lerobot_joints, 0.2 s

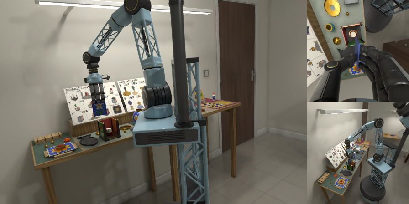R joints 71 8 42 121 -2 58 -142, 461 -233 282, -4 10 -99, -40 91 11, 0, tips 0 -11 176, 30 10 178, 0 10 178, -30 10 178. Torso joints 521. Base. Camera 20 1085 502, 5 -98 -20, -100 -4 -9
{"j1.pos": 71.5, "j2.pos": 8.0, "j3.pos": 42.3, "j4.pos": 121.3, "j5.pos": -2.1, "j6.pos": 57.7, "j7.pos": -141.8, "grip.pos": 0, "thumb_x.pos": 0.0, "thumb_y.pos": -11.3, "thumb_z.pos": 175.8, "index_x.pos": 30.3, "index_y.pos": 10.2, "index_z.pos": 177.9, "middle_x.pos": 0.0, "middle_y.pos": 10.1, "middle_z.pos": 177.7, "ring_x.pos": -30.3, "ring_y.pos": 9.7, "ring_z.pos": 178.1, "t1.pos": 520.7, "forward.pos": 0.0, "left.pos": 0.0, "turn_left.pos": 0.0}

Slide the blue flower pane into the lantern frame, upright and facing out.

{"j1.pos": 75.0, "j2.pos": 3.0, "j3.pos": 41.8, "j4.pos": 126.8, "j5.pos": 1.2, "j6.pos": 57.5, "j7.pos": -156.8, "grip.pos": 0, "thumb_x.pos": 0.0, "thumb_y.pos": 12.1, "thumb_z.pos": 163.4, "index_x.pos": 30.3, "index_y.pos": -2.4, "index_z.pos": 172.5, "middle_x.pos": 0.0, "middle_y.pos": -1.8, "middle_z.pos": 172.7, "ring_x.pos": -30.3, "ring_y.pos": -3.3, "ring_z.pos": 172.4, "t1.pos": 520.6, "forward.pos": 0.0, "left.pos": 0.0, "turn_left.pos": 0.0}
